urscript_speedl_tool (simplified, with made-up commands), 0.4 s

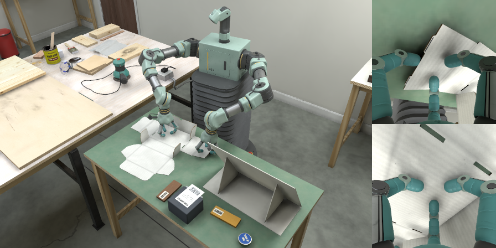R -168 1234 1482, 0 100 -9, 55 8 83, 36, tips 0 -26 132, 22 13 131, -23 13 133. L 55 1224 1318, -17 98 11, -89 -10 -45, 40, tips 0 26 133, 27 -16 134, -23 -13 133. Base. Camera 1236, -3 62 79, 100 4 0

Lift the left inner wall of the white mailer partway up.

right: speedl(in_tool([0.000, 0.000, 0.000, 0.00, 0.00, 0.00]), a=5)
right: rq_move(158)
right: set_thumb([0.000, 0.000, 0.000])
right: set_index([0.000, 0.000, 0.000])
right: set_middle([0.000, 0.000, 0.000])
left: speedl(in_tool([-0.034, 0.020, -0.055, 0.03, 0.04, 0.01]), a=5)
left: rq_move(192)
left: set_thumb([0.000, 0.000, 0.000])
left: set_index([-0.006, 0.006, -0.005])
left: set_middle([0.000, 0.000, 0.000])
set_base([0.000, 0.000, 0.000])
